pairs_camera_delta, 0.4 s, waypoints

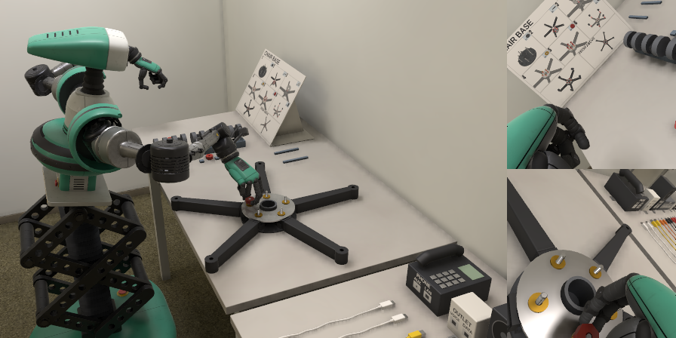R -10 89 1756, 5 87 49, 77 28 -58, 20, tips 13 28 124, 24 63 125, 6 64 125, -10 43 56, -22 42 51. L -402 -320 2310, 4 88 47, -99 9 -8, 21, tips 17 -22 107, 17 -72 108, 7 -44 75, -9 -40 66, -22 -39 60. Base. Camera 954, -3 -89 -46

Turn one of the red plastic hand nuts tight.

R: position x=+1 y=-1 z=-1 rotation rx=+1.2 ry=+39.6 rz=+21.2 grip=-15 thumb thumb_x=+4 thumb_y=+25 thumb_z=-9 index index_x=-3 index_y=-11 index_z=-4 middle middle_x=+0 middle_y=-10 middle_z=-5 ring ring_x=-1 ring_y=+0 ring_z=+0 little little_x=+0 little_y=+0 little_z=+0 | L: position x=+0 y=+0 z=+0 thumb thumb_x=-1 thumb_y=-1 thumb_z=+0 index index_x=+0 index_y=+1 index_z=+0 middle middle_x=-1 middle_y=+0 middle_z=+0 ring ring_x=+0 ring_y=+1 ring_z=+0 little little_x=+0 little_y=+0 little_z=-1 | base forward=+0 left=+0 turn_left=+0.0
